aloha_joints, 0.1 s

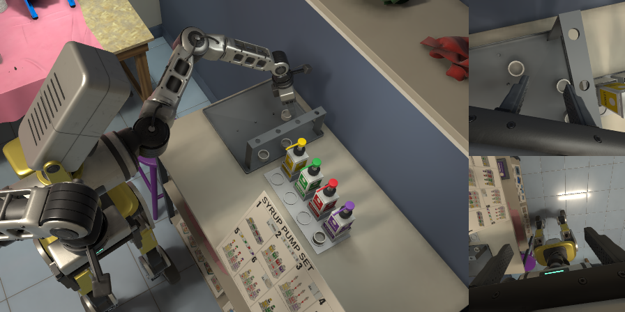R joints 161 4 -123 64 -19 107 -131, 340 -25 587, 0 0 -100, 0 -100 0, 110. L joints 72 129 -104 76 114 -47 -5, 57 755 159, 23 25 -94, 83 -56 5, 54. Torso joints 481. Base. Camera 642 -20 1302, -40 36 -84, 62 78 4
[1.261, 2.251, -1.809, 1.325, 1.988, -0.826, -0.081, 0.49, 2.805, 0.066, -2.152, 1.120, -0.328, 1.868, -2.284, 1.00, 0.481, 0.000, 0.000, 0.000]

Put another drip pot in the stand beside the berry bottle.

[1.420, 2.234, -1.967, 1.163, 2.016, -0.815, -0.305, 0.49, 2.805, 0.065, -2.152, 1.119, -0.329, 1.868, -2.284, 1.00, 0.481, 0.000, 0.000, 0.000]
